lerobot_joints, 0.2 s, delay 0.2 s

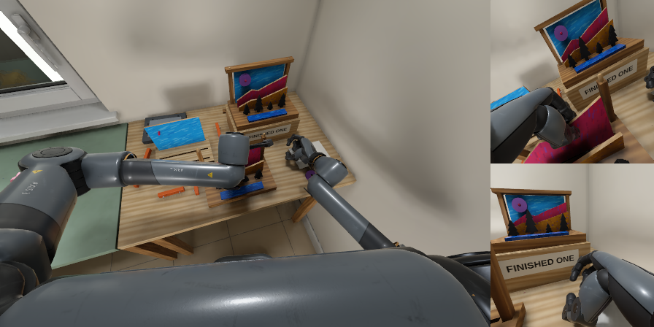R joints -11 37 -24 108 -1 -22 81, 548 -210 48, 40 57 -72, 91 -37 20, 11, tips 18 27 108, 26 65 109, 6 44 75, -13 41 66. L joints 56 40 -84 119 20 -85 116, 495 -22 109, 4 -18 -98, -97 -26 0, 1, tips 16 -37 123, 24 -53 125, 6 -54 124, -14 -43 56. Torso joints 636. Base. Head -4 57. Camera 119 -5 637, 54 -4 -84, -8 -100 0
{"right_j1.pos": -10.5, "right_j2.pos": 36.8, "right_j3.pos": -24.1, "right_j4.pos": 107.7, "right_j5.pos": -0.7, "right_j6.pos": -21.5, "right_j7.pos": 80.9, "right_grip.pos": 11, "right_thumb_x.pos": 17.5, "right_thumb_y.pos": 27.1, "right_thumb_z.pos": 107.8, "right_index_x.pos": 25.6, "right_index_y.pos": 65.4, "right_index_z.pos": 109.0, "right_middle_x.pos": 5.6, "right_middle_y.pos": 43.5, "right_middle_z.pos": 74.6, "right_ring_x.pos": -13.2, "right_ring_y.pos": 40.7, "right_ring_z.pos": 66.2, "left_j1.pos": 56.4, "left_j2.pos": 39.8, "left_j3.pos": -83.6, "left_j4.pos": 118.8, "left_j5.pos": 20.5, "left_j6.pos": -84.9, "left_j7.pos": 115.9, "left_grip.pos": 1, "left_thumb_x.pos": 16.0, "left_thumb_y.pos": -36.7, "left_thumb_z.pos": 123.3, "left_index_x.pos": 24.0, "left_index_y.pos": -53.4, "left_index_z.pos": 124.9, "left_middle_x.pos": 5.6, "left_middle_y.pos": -54.1, "left_middle_z.pos": 124.3, "left_ring_x.pos": -13.5, "left_ring_y.pos": -42.7, "left_ring_z.pos": 56.4, "t1.pos": 635.8, "forward.pos": 0.0, "left.pos": 0.0, "turn_left.pos": 0.0, "pan.pos": -4.3, "tilt.pos": 57.5}

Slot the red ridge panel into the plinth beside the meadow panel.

{"right_j1.pos": -10.5, "right_j2.pos": 36.8, "right_j3.pos": -24.1, "right_j4.pos": 107.7, "right_j5.pos": -0.7, "right_j6.pos": -21.5, "right_j7.pos": 80.9, "right_grip.pos": 11, "right_thumb_x.pos": 17.5, "right_thumb_y.pos": 27.0, "right_thumb_z.pos": 107.8, "right_index_x.pos": 25.3, "right_index_y.pos": 65.4, "right_index_z.pos": 109.0, "right_middle_x.pos": 5.6, "right_middle_y.pos": 43.7, "right_middle_z.pos": 74.3, "right_ring_x.pos": -13.3, "right_ring_y.pos": 40.6, "right_ring_z.pos": 66.3, "left_j1.pos": 55.9, "left_j2.pos": 38.3, "left_j3.pos": -86.7, "left_j4.pos": 119.4, "left_j5.pos": 13.5, "left_j6.pos": -87.3, "left_j7.pos": 118.4, "left_grip.pos": 0, "left_thumb_x.pos": 19.5, "left_thumb_y.pos": -57.1, "left_thumb_z.pos": 115.0, "left_index_x.pos": 23.1, "left_index_y.pos": -41.3, "left_index_z.pos": 120.1, "left_middle_x.pos": 5.6, "left_middle_y.pos": -44.5, "left_middle_z.pos": 119.1, "left_ring_x.pos": -13.4, "left_ring_y.pos": -42.7, "left_ring_z.pos": 56.3, "t1.pos": 635.8, "forward.pos": 0.0, "left.pos": 0.0, "turn_left.pos": 0.0, "pan.pos": -4.3, "tilt.pos": 57.5}
